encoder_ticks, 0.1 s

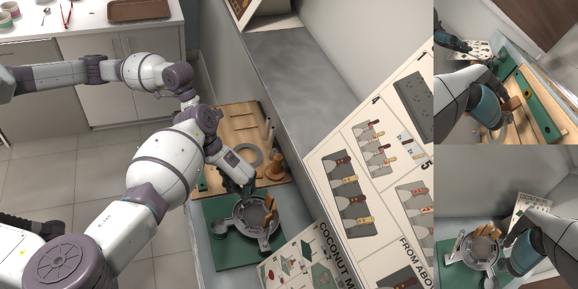R joints 136 38 -107 99 64 -96 107, 819 -207 208, 2 -6 -100, 67 -74 6, 13, tips 22 34 153, 23 82 155, 9 53 91. L joints 86 39 -50 100 79 -70 -49, 780 92 107, 36 0 -93, 0 100 0, 21, tips 22 -38 153, 30 -81 154, 5 -80 154. Torso joints 419. Base. Camera 633 -705 1027, 16 63 -76, 98 -22 2
3590,2475,834,3171,2776,961,3263,13,22,34,153,23,82,155,9,53,91,3026,2497,1480,3188,2944,1249,1489,21,22,-38,153,30,-81,154,5,-80,154,419,0,0,2048

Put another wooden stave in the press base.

3594,2541,861,3294,2746,1066,3182,13,22,34,153,24,82,155,8,54,92,2985,2505,1469,3333,2750,1355,1550,7,23,-50,150,30,-74,152,6,-75,153,419,0,0,2048
